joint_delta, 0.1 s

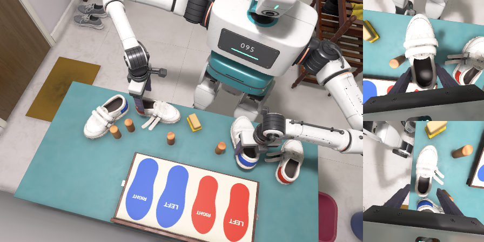R joints 122 66 -122 122 -81 81 128, 375 -297 109, 0 0 -100, 97 24 0, 90. L joints 89 47 -88 122 90 -92 -76, 375 174 91, 0 0 -100, -49 87 0, 76. Torso joints 300. Base. Camera 743 40 961, -38 -16 -91, -47 88 3

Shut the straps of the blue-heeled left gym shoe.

R500500500500501500500500 L473501484501464522502490 B500500500
